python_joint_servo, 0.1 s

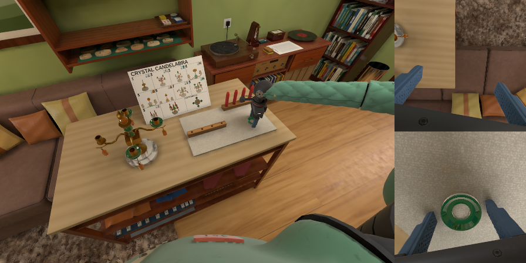R joints 77 64 -101 104 -103 71 -32, 707 -462 23, 0 0 -100, 97 -25 0, 76. L joints 21 109 -8 109 114 -96 16, 539 597 556, 0 0 -100, 0 100 0, 110. Torso joints 743. Base. Head -9 50. Camera 136 -69 701, 63 -7 -78, -16 -99 -4
right.servo_j([1.349, 1.115, -1.762, 1.814, -1.800, 1.240, -0.561])
right.gripper.move(0.076)
left.servo_j([0.359, 1.910, -0.140, 1.904, 1.985, -1.668, 0.275])
left.gripper.move(0.110)
torso.move(0.743)
base.move(0.000, 0.000, 0.000)
head.move(-0.163, 0.875)

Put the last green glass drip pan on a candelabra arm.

right.servo_j([1.349, 1.115, -1.762, 1.814, -1.802, 1.239, -0.559])
left.servo_j([0.369, 1.911, -0.149, 1.903, 1.985, -1.668, 0.273])
